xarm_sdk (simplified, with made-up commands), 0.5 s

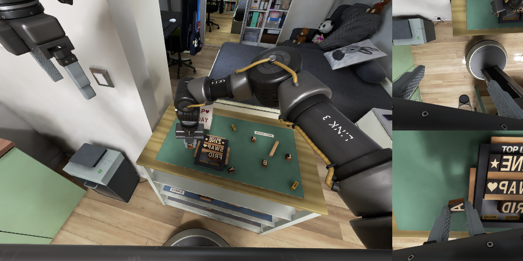R 520 31 63, 0 0 -100, -1 -100 0, 25. L 410 271 449, 0 0 -100, -52 -86 0, 110. Camera 127 1 636, 64 1 -77, 1 -100 0
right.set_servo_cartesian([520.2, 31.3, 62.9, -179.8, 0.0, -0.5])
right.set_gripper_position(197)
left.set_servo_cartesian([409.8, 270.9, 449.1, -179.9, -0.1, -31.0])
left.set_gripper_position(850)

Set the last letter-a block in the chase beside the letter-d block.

right.set_servo_cartesian([507.1, 0.0, 70.3, -179.8, 0.2, -48.5])
right.set_gripper_position(104)
left.set_servo_cartesian([409.9, 270.7, 449.1, -179.9, -0.1, -31.1])
